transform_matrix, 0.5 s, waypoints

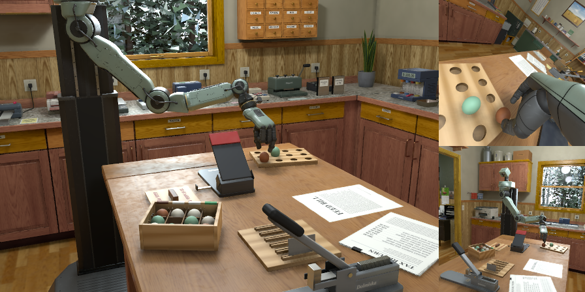R 394 648 81, 2 1 -100, 95 31 2, 26, tips 19 25 148, 20 88 150, 8 52 89, -14 48 79. Base. Camera 1939 -89 574, -91 32 -27, 34 94 -2
matrix: -0.311 0.950 0.018 0.394 0.950 0.311 0.005 0.648 -0.001 0.019 -1.000 0.081; gripper: 0.026; thumb: 0.019 0.025 0.148; index: 0.020 0.088 0.150; middle: 0.008 0.052 0.089; ring: -0.014 0.048 0.079
base: 0.000 0.000 0.000

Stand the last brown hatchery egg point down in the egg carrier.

matrix: -0.314 0.949 0.018 0.394 0.950 0.314 0.005 0.648 -0.001 0.019 -1.000 0.053; index: 0.019 0.087 0.150
